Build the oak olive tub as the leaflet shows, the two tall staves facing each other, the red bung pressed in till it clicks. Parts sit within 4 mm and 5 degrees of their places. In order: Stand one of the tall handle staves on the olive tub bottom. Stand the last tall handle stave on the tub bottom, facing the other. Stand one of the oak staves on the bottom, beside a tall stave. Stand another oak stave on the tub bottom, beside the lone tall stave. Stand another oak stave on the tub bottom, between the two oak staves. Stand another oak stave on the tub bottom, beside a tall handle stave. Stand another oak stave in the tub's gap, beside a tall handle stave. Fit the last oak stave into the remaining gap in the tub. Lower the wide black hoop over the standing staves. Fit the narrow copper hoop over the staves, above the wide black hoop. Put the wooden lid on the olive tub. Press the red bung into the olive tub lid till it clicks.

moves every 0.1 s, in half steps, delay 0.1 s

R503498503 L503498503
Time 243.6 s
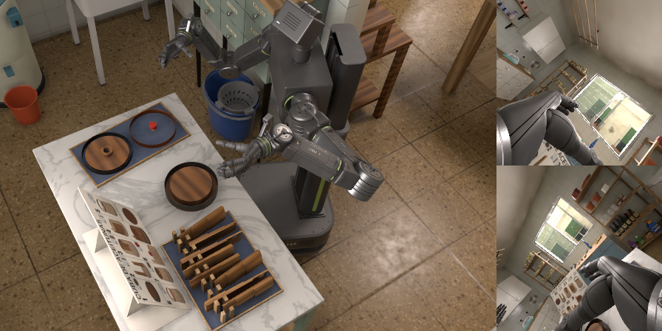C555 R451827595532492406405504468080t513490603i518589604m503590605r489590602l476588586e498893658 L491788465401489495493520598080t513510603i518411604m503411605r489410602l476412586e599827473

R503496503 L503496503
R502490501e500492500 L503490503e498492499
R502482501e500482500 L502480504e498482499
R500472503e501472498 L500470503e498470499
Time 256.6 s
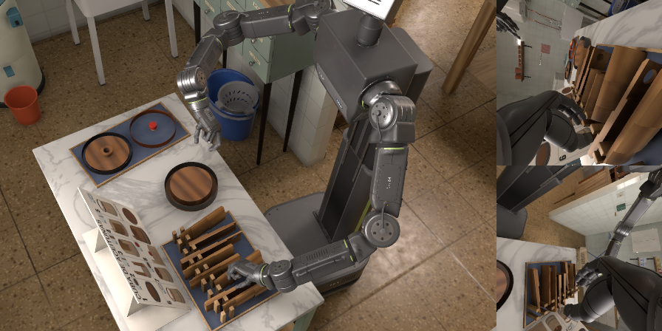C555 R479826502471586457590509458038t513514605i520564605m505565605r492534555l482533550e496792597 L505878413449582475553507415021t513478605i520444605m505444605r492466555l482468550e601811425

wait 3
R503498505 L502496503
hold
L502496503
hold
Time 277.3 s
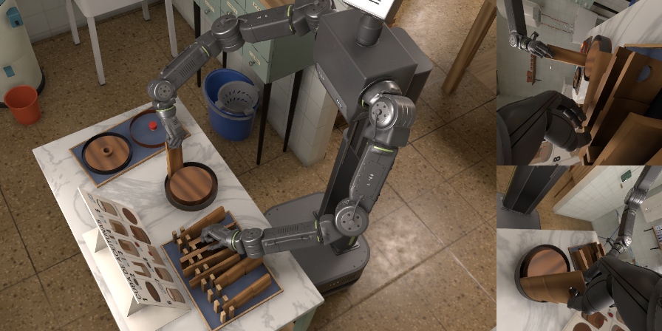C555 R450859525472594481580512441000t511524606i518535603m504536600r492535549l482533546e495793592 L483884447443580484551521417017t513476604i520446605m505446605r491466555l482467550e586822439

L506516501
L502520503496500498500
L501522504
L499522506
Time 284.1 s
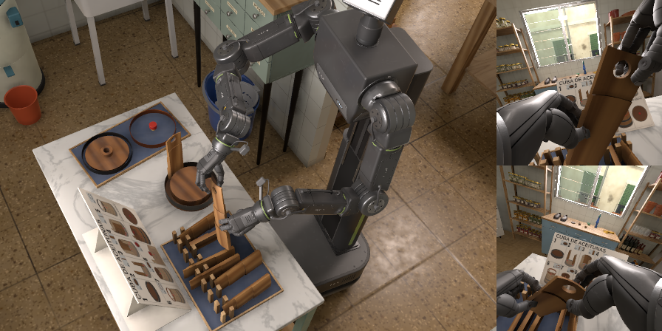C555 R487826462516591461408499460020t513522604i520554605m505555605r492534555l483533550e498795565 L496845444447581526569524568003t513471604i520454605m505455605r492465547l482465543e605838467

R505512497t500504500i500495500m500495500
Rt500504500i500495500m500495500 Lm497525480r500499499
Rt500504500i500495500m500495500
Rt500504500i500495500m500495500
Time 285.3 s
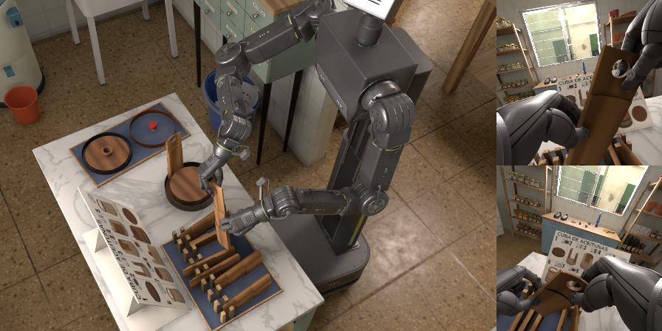C555 R487829461515591461408499460000t513533604i519543605m505542605r492534553l482533548e499797563 L496845444447580526570524568003t513471604i520454605m505455605r492464547l482465543e605838467

Rm498477483r500500498
Ri492474484r500500498l500500498
Rt507541468i493476485m498479484r500500498l501500498
Rt500517493
Rt501519492
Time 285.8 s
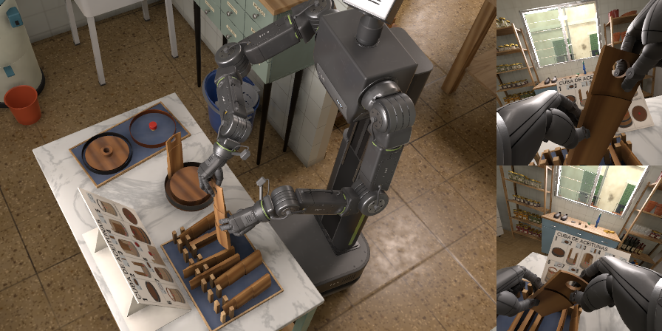C555 R487829461515591461408499461000t513532604i520542605m505542604r492534551l483533545e499797563 L496845444447580526570524568003t513471604i520454605m505455605r492464547l482465543e605838467

Ri493477486m498480485
Rt502526490i495483490m498485489
Rt502526490
Rt502525491m499487491 Li494523486m497526480
Rt501524491
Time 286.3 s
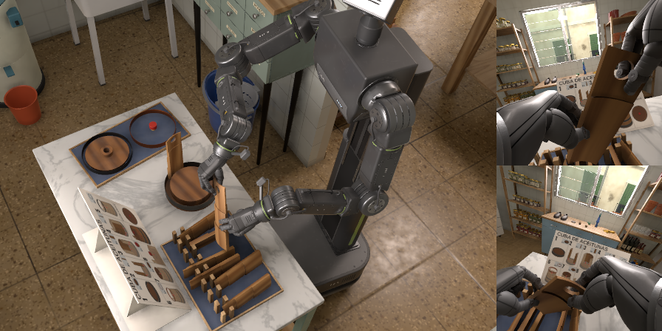C555 R487829461515591462408499461000t512526605i518537603m505536602r492534550l483533545e499797563 L496845444446580526570525568003t513471604i520455605m505455605r492464547l482465543e605838467

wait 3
Lt502473488i497513494m499515491
L503496501t501500500i500501500m500501500
Lt500501500i500499500m500499500
Lt500501500i499498500m501498500
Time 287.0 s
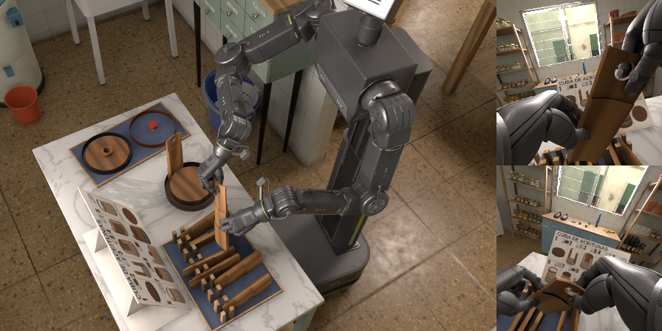C555 R487829461515591462408499460000t512525605i518536603m504536602r492534550l483533545e499797563 L496845444447580526570525568006t513474605i521454605m505454606r492464547l482465543e606838467

Lt500500499i499498499m500498499
L502498503t500501499i500497499m500498499
Lt500506499i500492500m500491499r500501503l500500502
L504496502t500506500m500492500l500501502
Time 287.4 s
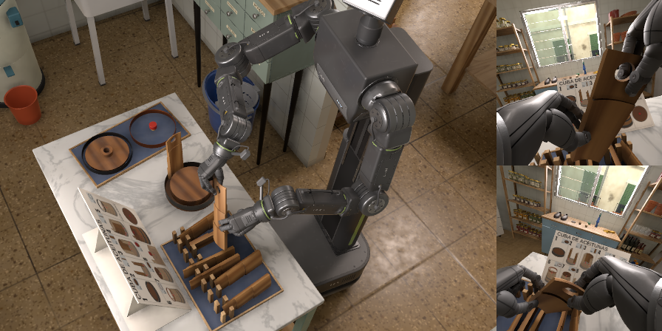C555 R487829461515591462408499461000t512525605i518536603m504536602r492534550l483533545e499797563 L496845444447580526569524568013t513476604i520450605m505450605r492464547l482465543e606838467

L509488499t500503501i500494501r500502506l501502505
L518476495t500499501r500501503l500501503
R501498504499494503500 L533454485497504499500
R501498504501486504500 L546440476492508498500r500500502l500500501
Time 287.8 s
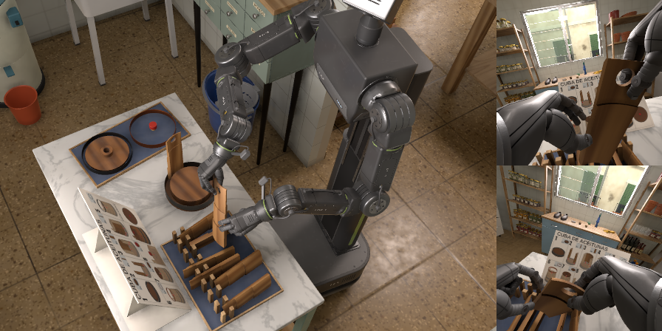C555 R487829461515591462408498460000t512525605i518535603m504535602r492534550l483533545e499797563 L499841443447581526570525567021t513479605i520444605m505444605r492466552l482467547e607838465

R498500508505472507500e489482515 L542464469481522496500l501501502
R498502511507460510500 L529502468469534494500
R497502514508448512500 L517532469463544492500r500500502
R497504514509442513500 L513544469460548491500l500500501
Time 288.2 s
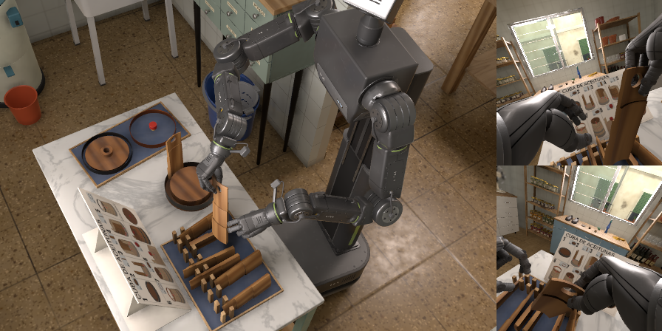C555 R487829462517593468417496444000t512525605i518535603m504535602r492534550l483533545e498794565 L504838438452585522579531553021t513478605i520444605m505444605r492466554l482468549e613834456

R496502515507440514500 L510548469458548492500
R496502515507438514500 L510548469458548492500
R499502516508438516500 L511548470458548492500
R497502517510438515500 L512548472458546492500
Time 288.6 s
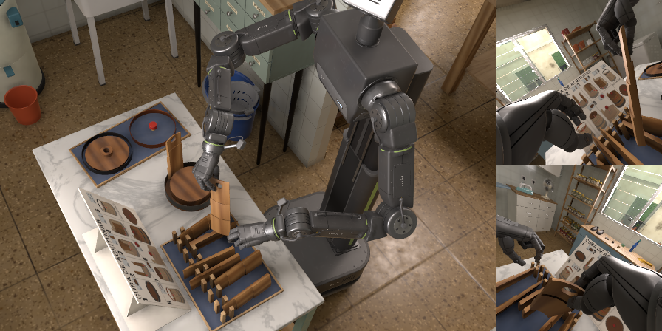C555 R486831464519596480444494417000t512525605i518535603m504535602r492534550l483533545e495790568 L506847432462592512592535518021t513478605i520444605m505444605r492466555l482468550e618824440

R497502517510438515500 L513548469458546492500
R498502518510438515500 L513548469458546492500
R499506523508438516500 L513548469457548493500
R497510531508438516500e499492491 L511548470457548493500
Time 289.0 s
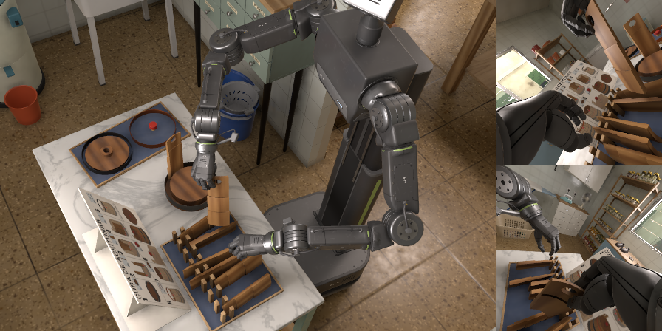C555 R485832468514599494484496401000t512525605i518535603m504535602r492534550l483533545e494786567 L509857425469595496593530478021t513478605i520444605m505444605r492466555l482468550e617812427

R493516543510438515500 L512548472458548492500
R490520556510438515500 L512548472458548492500
R488526571510438515500 L512548472458548492500
R484532583510438515500 L512548472457548493500
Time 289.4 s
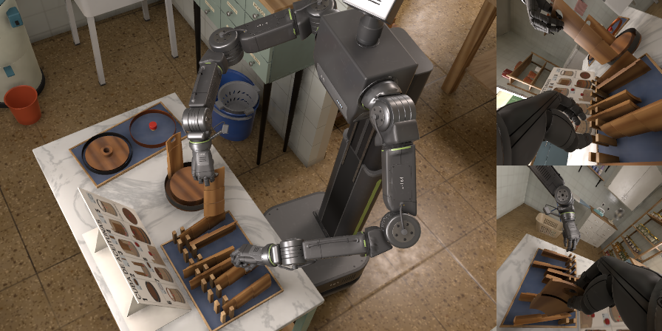C555 R484835475507600503517502402000t512525605i518535603m504535602r492534550l483533545e494785568 L510865419470594482584518450021t513478605i520444605m505444605r492466555l482468550e614809424

R482538594510438515500 L512548472457548493500
R481544596510440515500 L512550472457546493500
R486548575508454512500 L512550475458544492500
R492550549505472507500 L511550478463540492500
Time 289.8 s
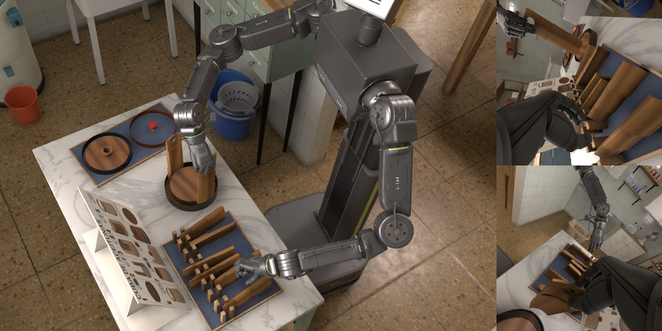C555 R480842491495600509551510415000t512525605i518535603m504535602r492534550l483533545e494788574 L512875413466588468566498425021t513478605i520444605m505444605r492466555l482468550e610810424

R497540524 L509546484474528494500
R501528512501496502500 L506538491486516497500
R501512504501498502500e500498493 L503524498
R502504503 L503510501497502499500
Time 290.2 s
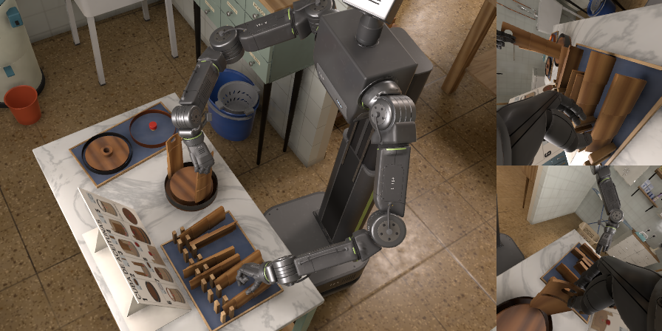C555 R479849495493599509558512420000t512525605i518535603m504535602r492534550l483533545e495791576 L513883410463584461553485417021t513478605i520444605m505444605r492466555l482468550e606812426

hold
hold
hold
R501498502502500499500 L501500504499498498500
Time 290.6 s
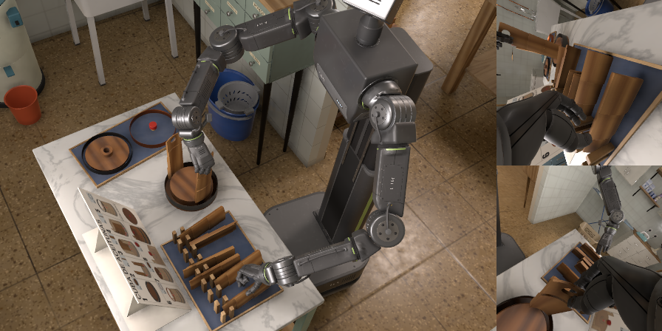C555 R479850495492599510559512420000t512525605i518535603m504535602r492534550l483533545e494790575 L513883410463584460553484417021t513478605i520444605m505444605r492466555l482468550e605813426

R501500502502502496500 L501502504495498496500
R501502502503502493500 L499506506492496496500
R501504502503502493500 L497510507488494493500
R501504502503502493500 L498510508486492493500
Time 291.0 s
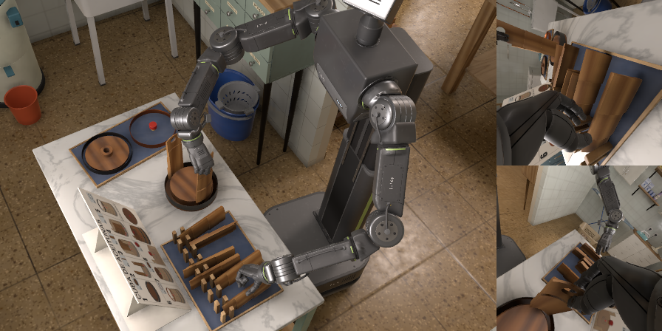C555 R479850495495599511558512420000t512525605i518535603m504535602r492534550l483533545e495790574 L513885410466584457554480418021t513478605i520444605m505444605r492466555l482468550e605813426

R501502502504502495500 L496510508486492493500
R501502502504502495500 L497510507486492493500
R501502502503502493500 L497510507488494493500
R501504502503502493500 L500512507491494494500
